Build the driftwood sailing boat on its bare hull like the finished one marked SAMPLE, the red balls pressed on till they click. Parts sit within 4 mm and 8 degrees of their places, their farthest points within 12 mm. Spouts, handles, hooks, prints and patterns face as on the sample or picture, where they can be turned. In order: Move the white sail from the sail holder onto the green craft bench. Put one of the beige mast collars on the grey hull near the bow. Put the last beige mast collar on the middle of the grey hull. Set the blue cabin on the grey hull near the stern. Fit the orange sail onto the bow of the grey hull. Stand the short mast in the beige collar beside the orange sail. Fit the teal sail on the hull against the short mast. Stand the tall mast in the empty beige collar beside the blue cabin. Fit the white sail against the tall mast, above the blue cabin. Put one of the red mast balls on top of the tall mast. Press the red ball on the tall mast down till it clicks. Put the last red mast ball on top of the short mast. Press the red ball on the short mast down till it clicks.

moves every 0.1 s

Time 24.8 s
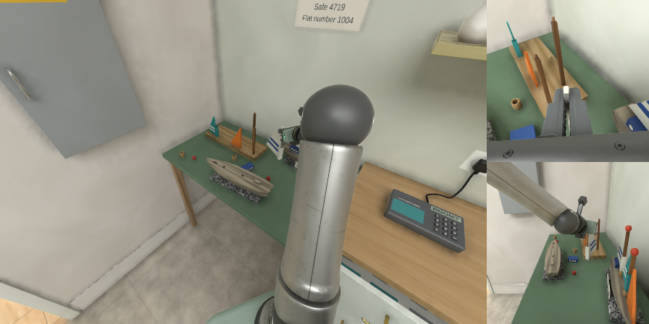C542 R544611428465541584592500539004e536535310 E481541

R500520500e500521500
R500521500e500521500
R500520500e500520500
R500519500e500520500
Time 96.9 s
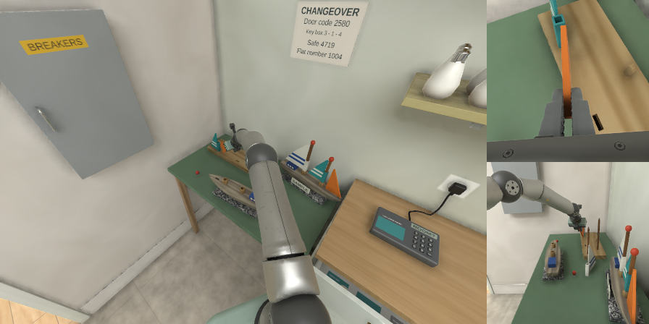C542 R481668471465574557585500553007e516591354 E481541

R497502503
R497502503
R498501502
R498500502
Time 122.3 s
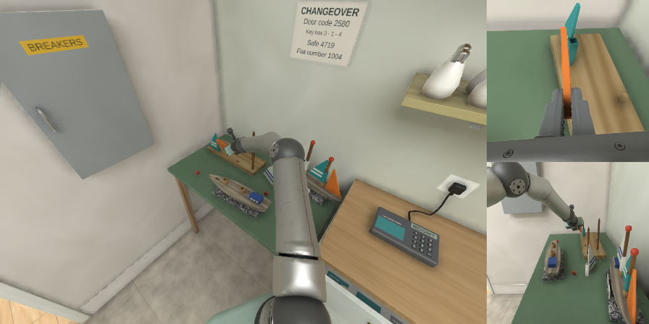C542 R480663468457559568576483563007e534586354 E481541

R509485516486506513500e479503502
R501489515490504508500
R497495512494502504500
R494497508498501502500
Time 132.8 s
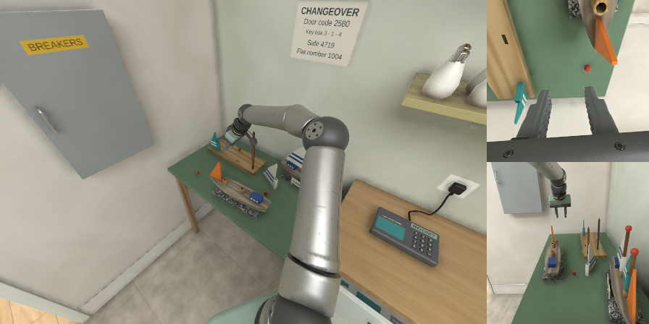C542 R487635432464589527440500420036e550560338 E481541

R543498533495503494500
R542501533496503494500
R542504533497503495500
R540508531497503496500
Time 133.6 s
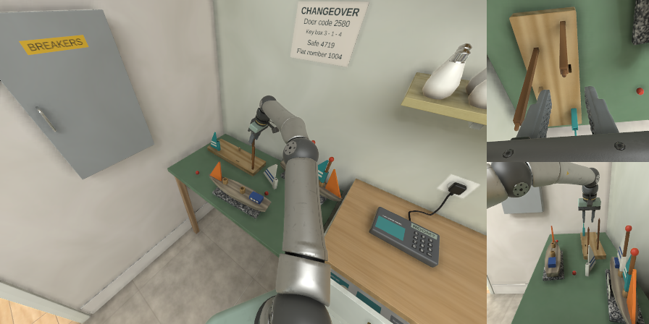C542 R516643454476595520435499424036e544585352 E481541

R503511502500500499500
R500505500
hold
R500500500
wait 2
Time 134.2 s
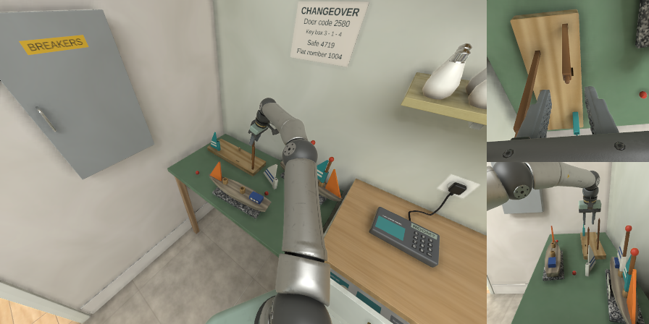C542 R516645454476595520435500424036e544586353 E481541

R500505500
R500511500
R500521500e507508501
R500528500
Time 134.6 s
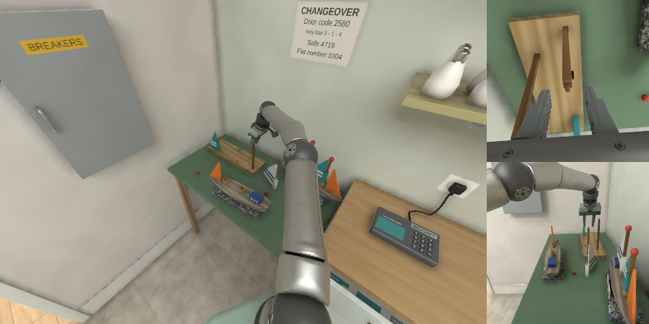C542 R517650454476595520435500424036e545588353 E481541

R500529500
R500525500
R500517500
R500511500
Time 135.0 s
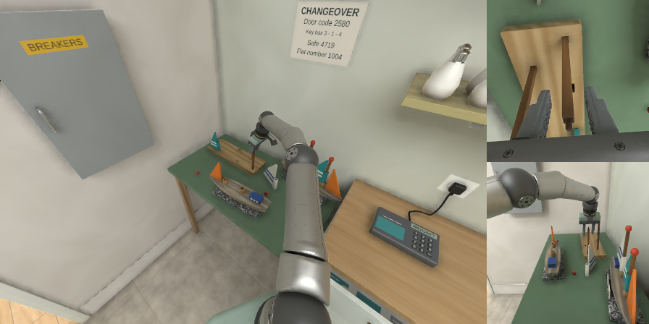C542 R516661454476595520435500424036e546592354 E481541

R500505500
hold
hold
hold
R500500500500500500464
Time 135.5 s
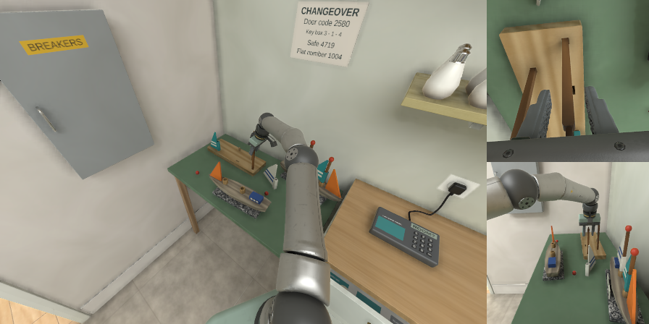C542 R516662454476595520435500424036e546593354 E481541

hold
hold
hold
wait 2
R500494500
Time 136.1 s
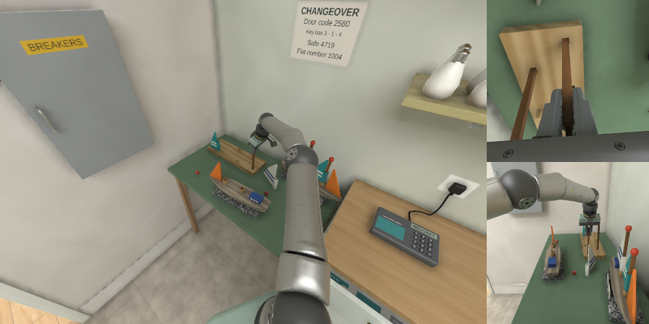C542 R516662454476595520435500424010e546593354 E481541

R500486500
R499474499
R496466496500499500500
R487462487
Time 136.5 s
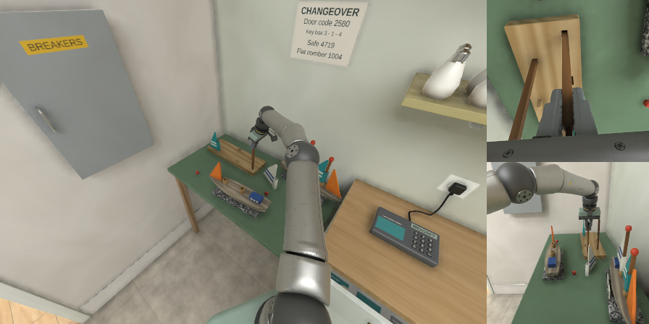C542 R516652453476595520435500424010e546587353 E481541

R479463478500498500500
R472468471500497500500
R468474467500497500500e505464481
R466479464500497500500
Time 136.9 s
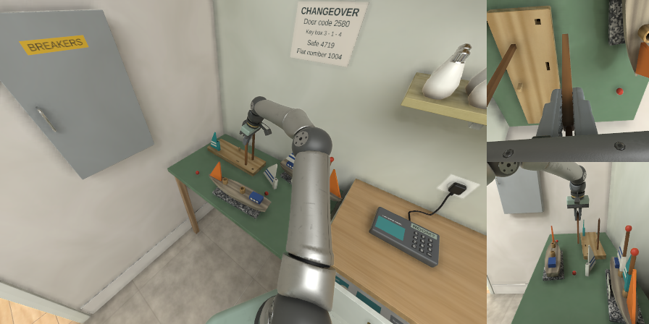C542 R504638441476595520438501422010e548570345 E481541

R466482463499496500500
R464485463499496500500
R464489463500497500500
R467493466500498500500
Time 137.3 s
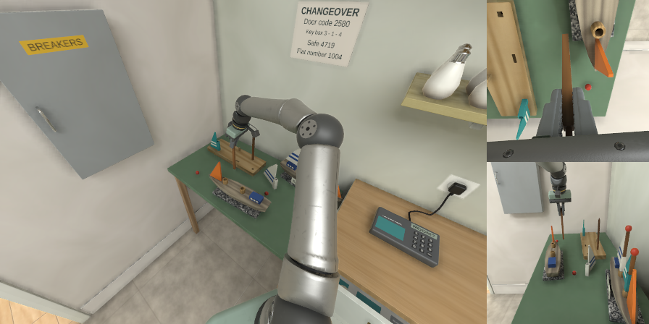C542 R488631425475595519442501418010e545557336 E481541

R472498471499498501500
R480506479
R488512487500499500500
R494513495
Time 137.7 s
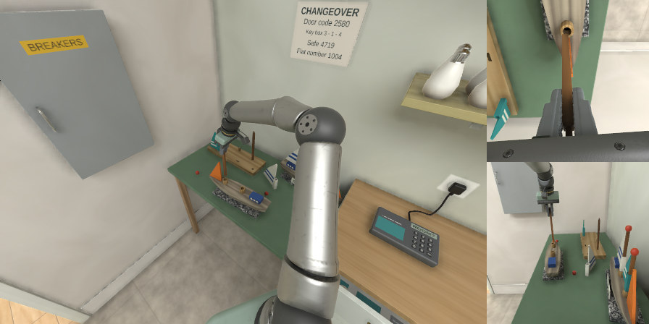C542 R479633415474595518444500417010e543552333 E481541

R499511499
R501506500
hold
hold
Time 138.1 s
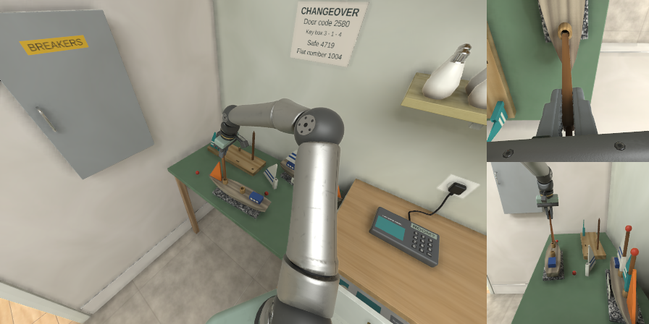C542 R478636415474595518444500417010e543553333 E481541

R500505501
R500510501
R500515500
R500517500e503508506
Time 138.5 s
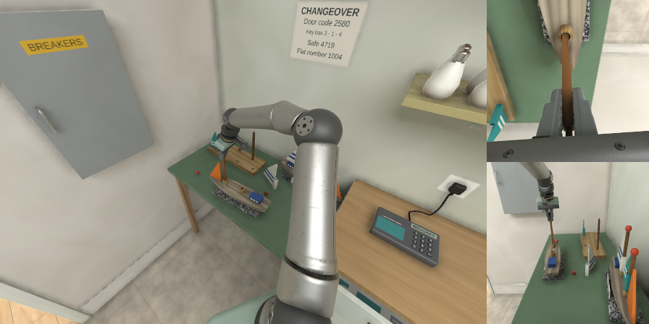C542 R478640415475595517444500417010e543554335 E481541

R499514500
R500510500
R500504500
hold
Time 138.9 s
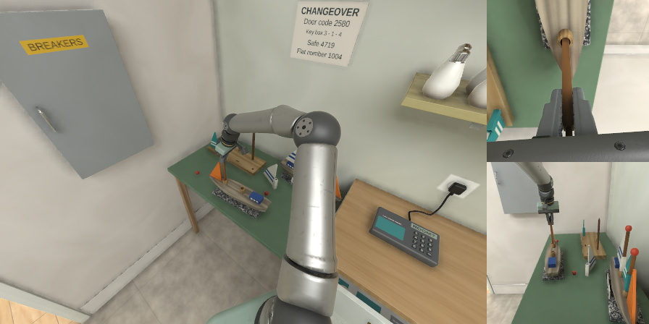C542 R478644415474595518444500417010e543556336 E481541

hold
hold
R500501500
R500503500
R500505499
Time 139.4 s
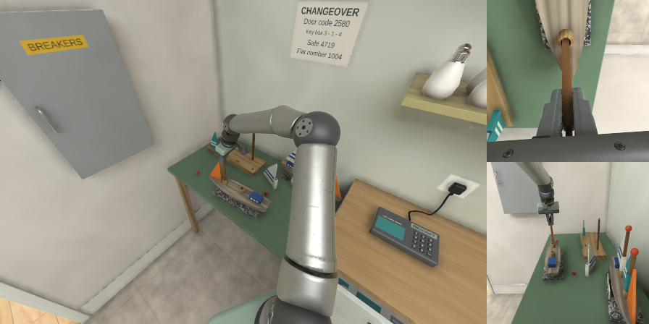C542 R478645415474595518444500417010e543557336 E481541

R500505499
R500505500
R499506500
R500507500
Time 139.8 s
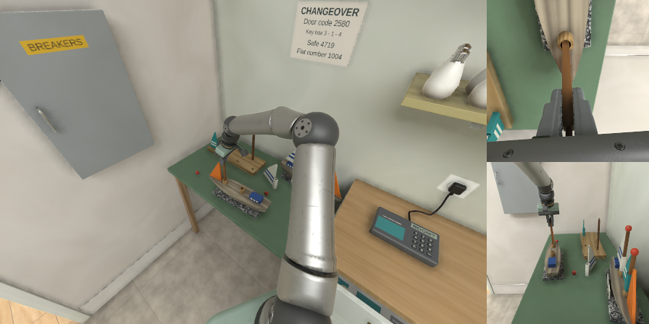C541 R478647415475595518444500417010e543557337 E481541

R500507500
R500508500
R500508500
R500508500
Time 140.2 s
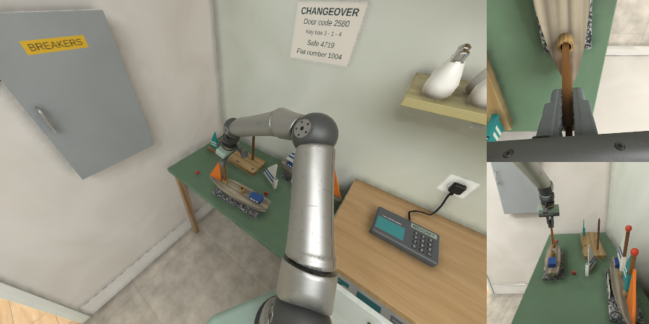C541 R478649415475595518444500417010e543558338 E481541

R500508500
R500507500
hold
hold
hold
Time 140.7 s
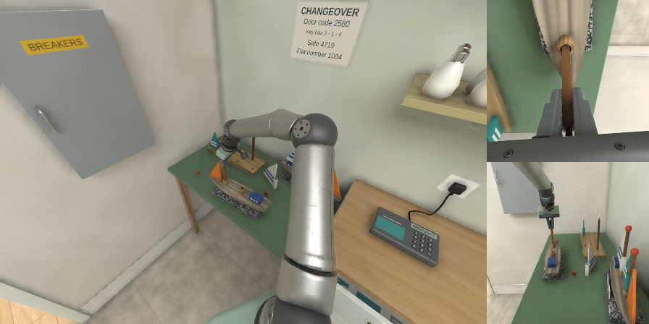C541 R478651415474595518444500417010e543558338 E481541

R499504500
R499505500
R500506500
R500506500
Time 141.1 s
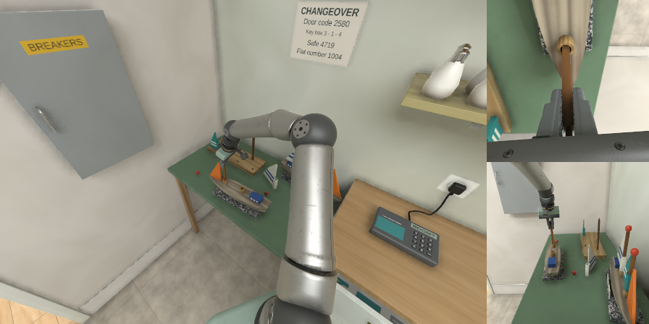C541 R478651415475595518444501417010e543559338 E481541

hold
hold
R500504500
R500502500
R500501500
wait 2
R500501500500500500526
hold
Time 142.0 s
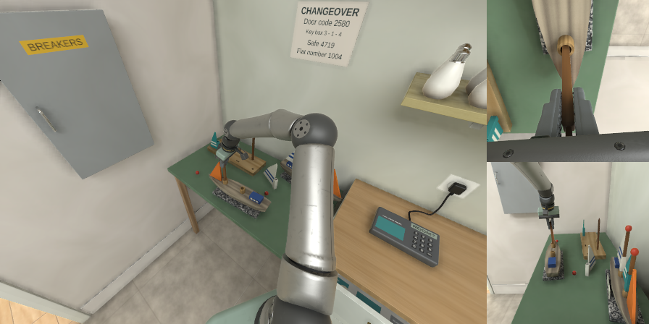C542 R478651415475595518444501417027e543558338 E481541

hold
hold
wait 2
R500494500
R500486500
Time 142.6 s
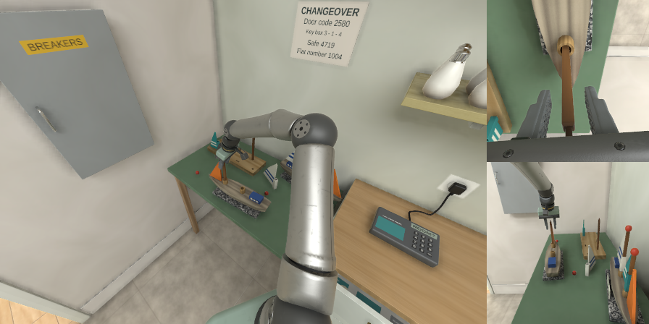C542 R478650414475595518444500417036e543558338 E481541

R500474500
R500464500499502500500
R504460501499512499500
R509460503498523498500
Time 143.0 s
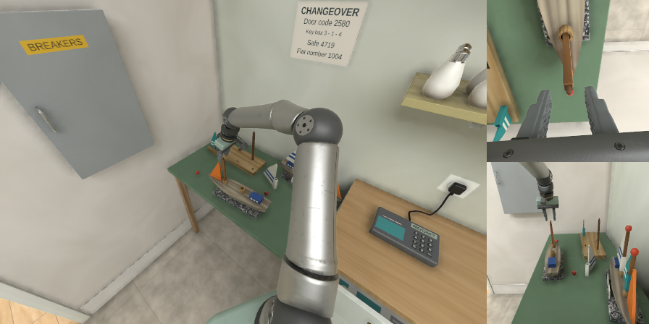C542 R479636415476595519437500422036e541552332 E481541

R516468504497531498500e487481483
R524479505497535498500e489486487
R527489506497536498500
R528495505496536498500
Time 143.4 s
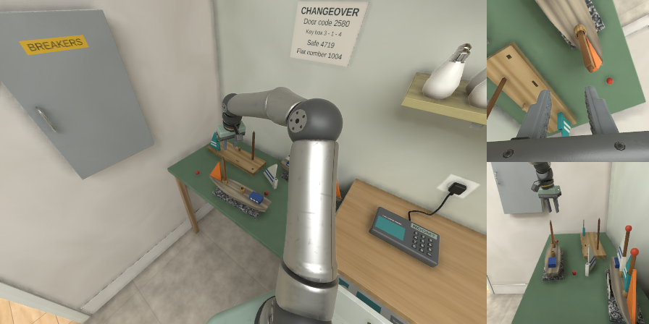C541 R488625417491597523407500463036e536545327 E481541

R527500505496535499500
R526503505496535499500
R525504504496536500500
R524506503496536501500
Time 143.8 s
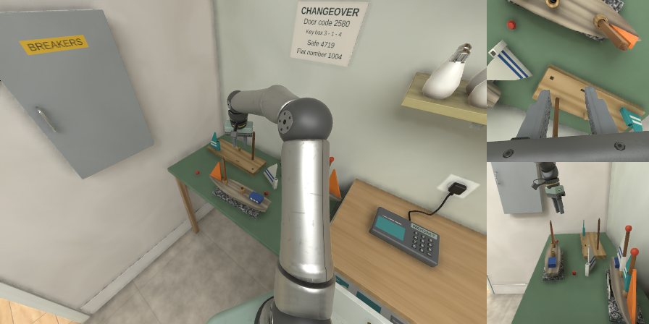C542 R500626419503598518402500518036e531545327 E481541

R523507503497536501500
R521507503497536501500e498508508
R521507502497536502500e501509509
R522508502497536503500e501508509
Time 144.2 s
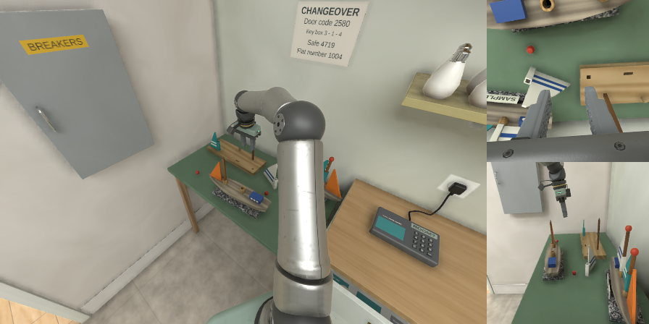C542 R510629420509599510426500567036e530548330 E481541

R519508503497536503500
R519508503498536503500
R519510503499536504500
R519509503499536504500
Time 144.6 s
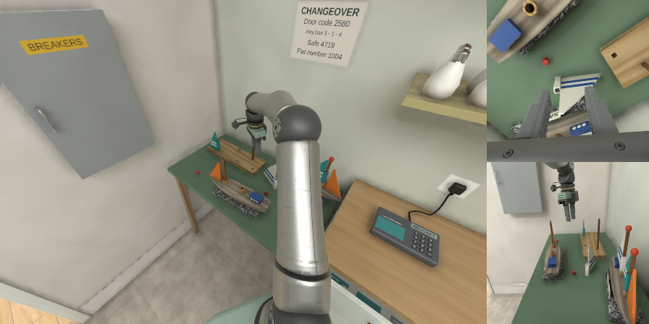C542 R518633421507600503467500594036e531552334 E481541

R519510504499536504500
R519511504500536504500
R520511504501536503500
R521511505502535503500e509504503
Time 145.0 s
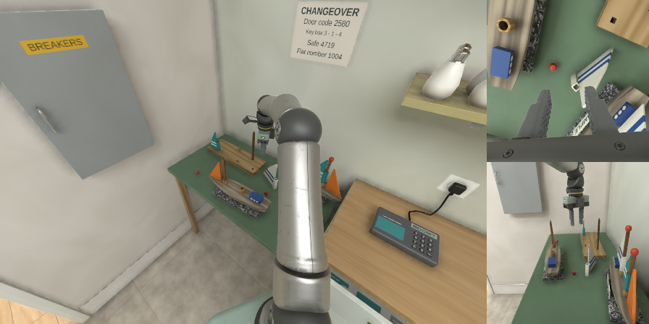C542 R528638423501600500529500596036e532555336 E481541

R521513505502535504500
R523515505502536504500
R523517506503535503500
R524519506503534502500
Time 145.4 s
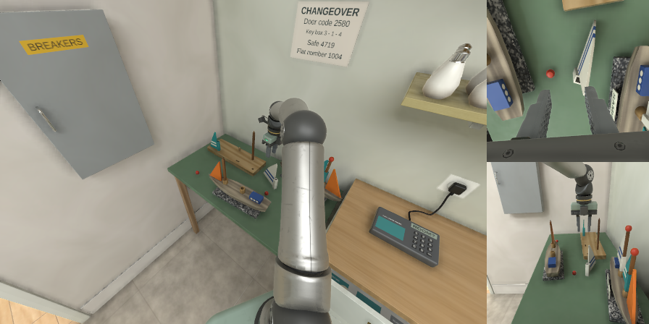C542 R538644425496600504575500566036e536556337 E481541

R521521505502529501500
R514522504502521501500
R507518502502511500500
R503511500501503500500
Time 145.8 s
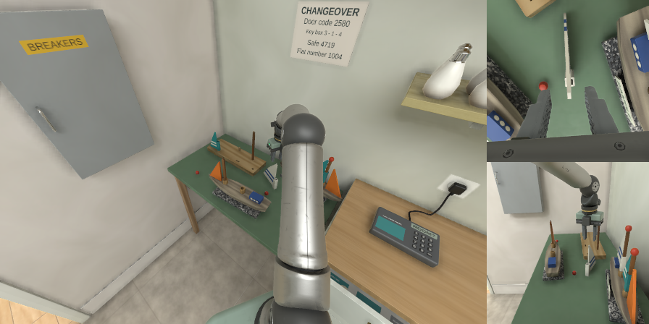C542 R544653427497600508592500539036e537559339 E481541

R499505500
R499502500
hold
R500500500
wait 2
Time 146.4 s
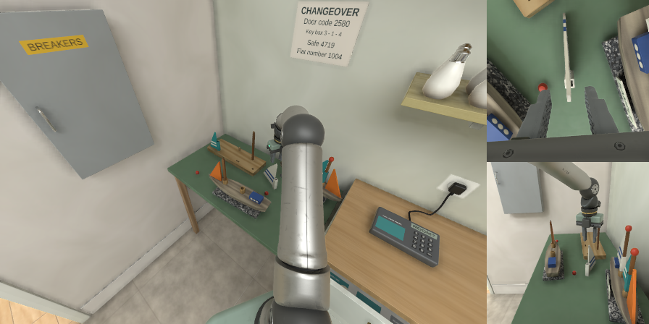C542 R544655427497600508592500538036e537560340 E481541

R500504500500500500496
R500510500
R500518500
R500524500
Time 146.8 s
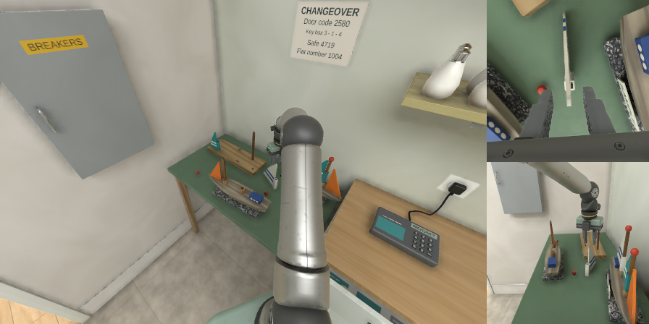C542 R544659427497600508592500538032e537561341 E481541

R500525500e504511507
R500522500
R501515500
R500510500
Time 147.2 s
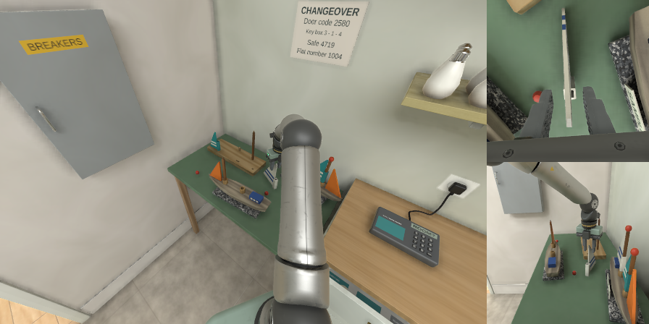C542 R544668427497600508592500538032e538565344 E481541

hold
R500501500
hold
hold
R500500500500500500468
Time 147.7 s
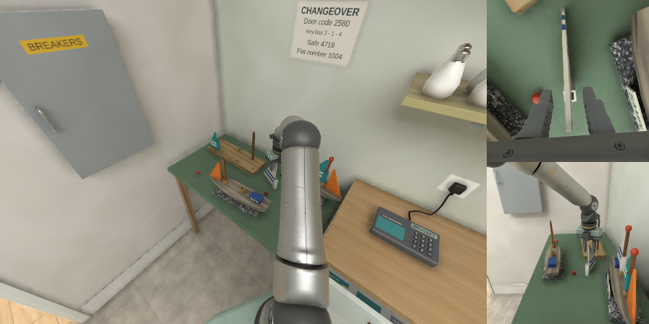C542 R544670427497600508592500538031e538566344 E481541

hold
hold
hold
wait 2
R499494499500498500500
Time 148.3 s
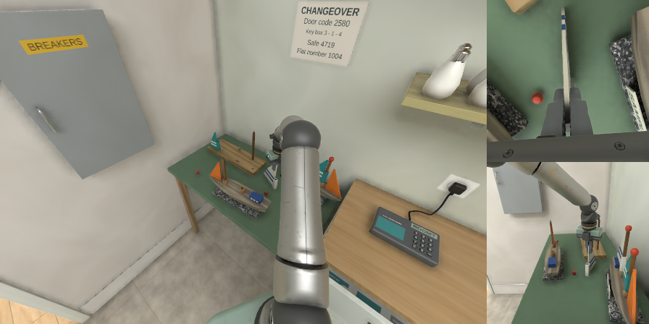C542 R544669427497600508592500539004e538566344 E481541

R498487499500496500500
R494476501501494501500
R487468503503491502500
R477469509506491505500
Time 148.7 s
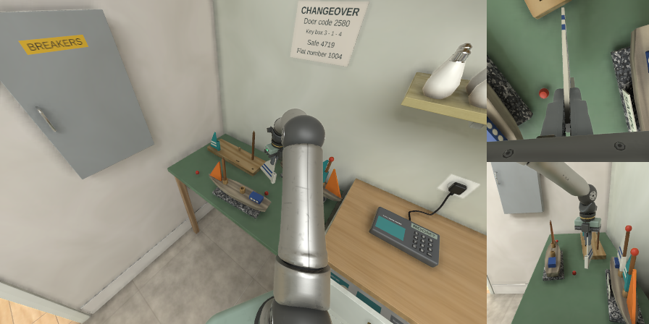C541 R540658428493599511587500549004e537561341 E481541

R467477516509492508500
R459489522511495510500
R453499525511499513500
R451505526510503516500e508512508
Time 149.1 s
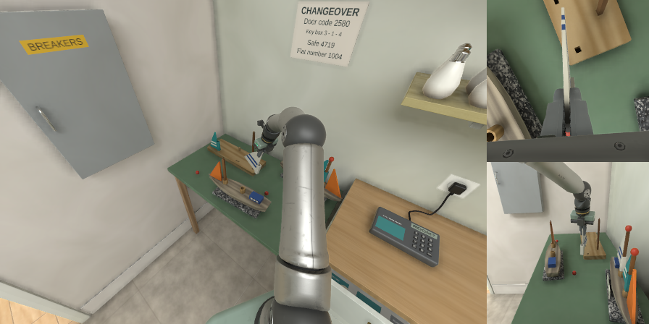C542 R521654438476593526584507554004e538560340 E481541

R452508525509507518500
R453509524507511520500
R454510524505515521500
R462510523502518522500
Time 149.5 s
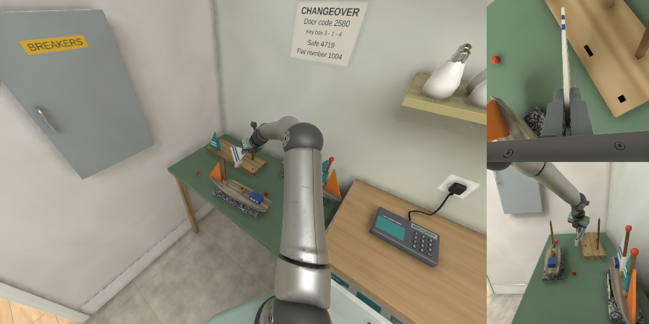C542 R501659448456580541588529539004e540568345 E481541

R469510521499520522500
R476510520496521522500
R479511518495521521500
R483511518494521521500
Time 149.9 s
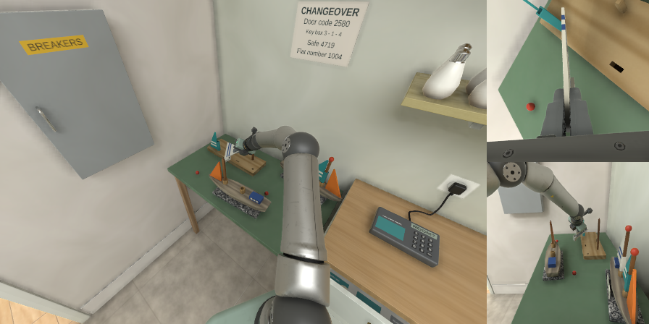C542 R490663457447567552581558509004e542578350 E481541

R485512517493520522500
R486514517492519522500
R487516517492518522500
R487518517492517520500
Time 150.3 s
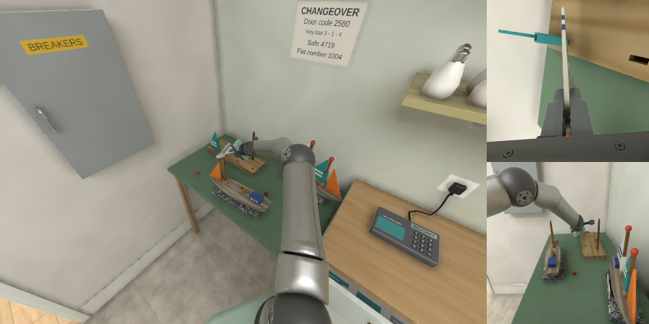C542 R484670465442555561555581479004e544591354 E481541

R489519515492514518500
R491515509494509513500
R495509505496505507500
R499503502499502503500
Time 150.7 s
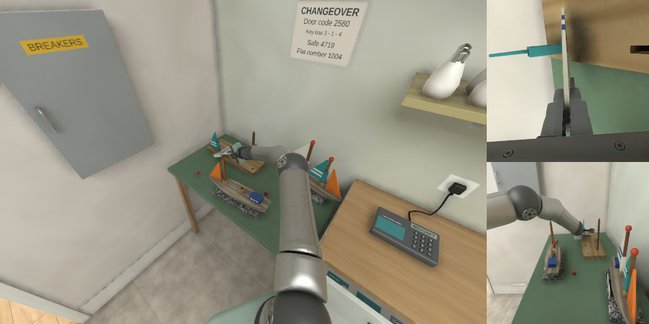C542 R480675469441550564538586467004e542602357 E481541

R499502500
hold
R500499500
hold
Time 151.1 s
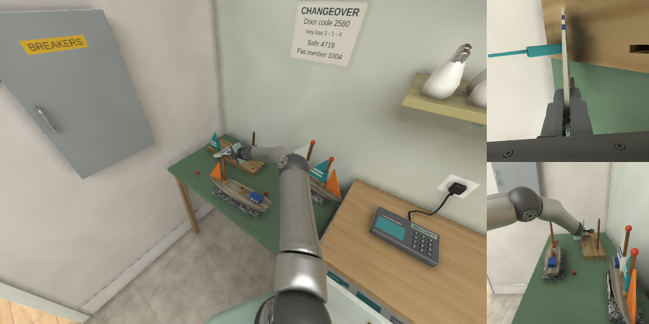C542 R480675469441550564538587467004e543603357 E481541

hold
hold
Re491495501
Re485491501
Re485491500
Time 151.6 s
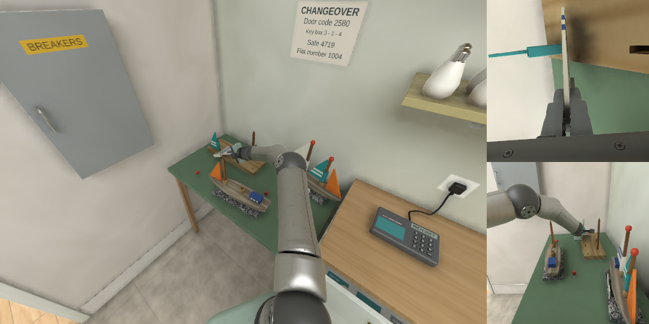C542 R481675469441550564538587467004e539601357 E481541

Re484492500
Re480492500
Re479494501
Re480494499
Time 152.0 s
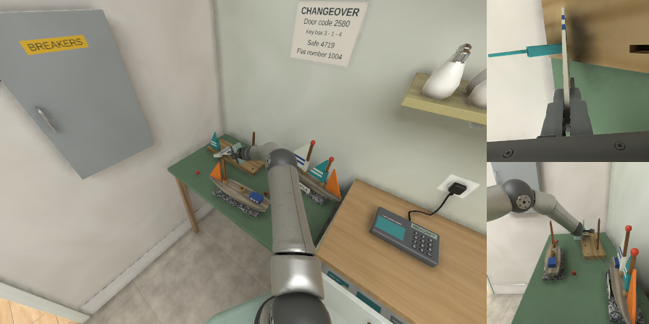C542 R481675469441550564538587467004e531597357 E481541

Re479496499
Re479498500
hold
hold
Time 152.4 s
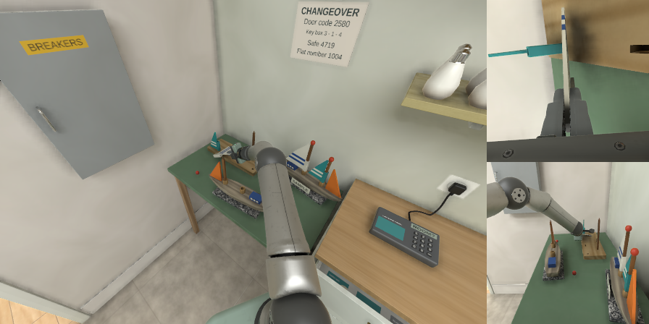C542 R480675469441550564538587467004e524596356 E481541

hold
hold
R499503502500499500500
R499505503500498500500
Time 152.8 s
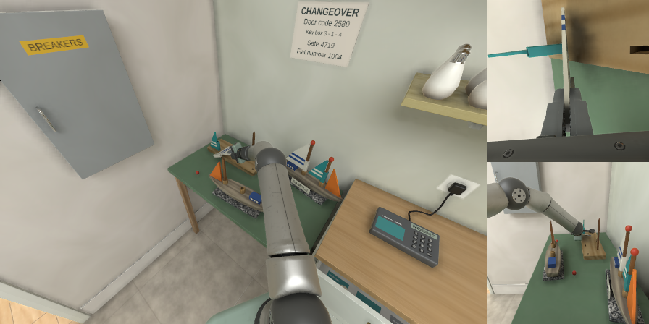C541 R480676469441550563538586467004e523597357 E481541

R498505503
R497504503
R497503503
R497503502
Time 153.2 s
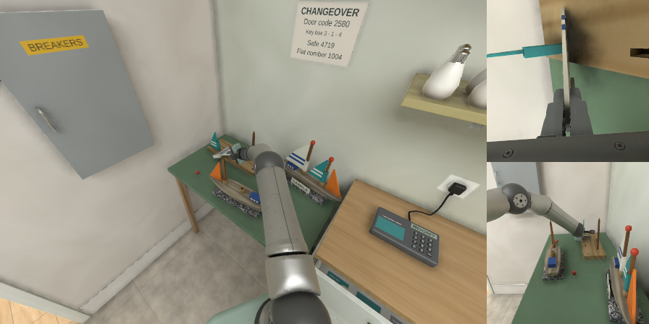C542 R479678470440550563538587468004e523601357 E481541

R498502502
R498501502
hold
R499501500
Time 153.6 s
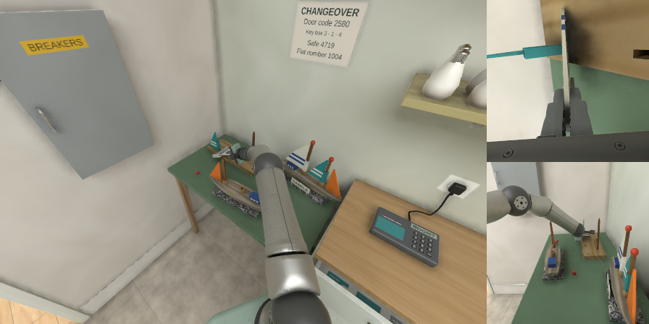C542 R479678471440549563538587468004e522602358 E481541

hold
hold
R499501500
R498501501
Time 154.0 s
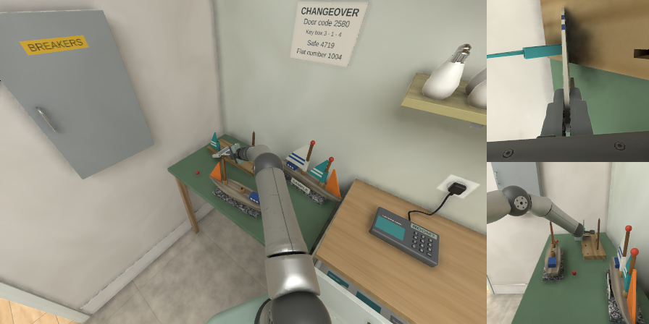C542 R478678471440549563538587468004e522602358 E481541

R498501501
R498501501
R498501501
R498501501
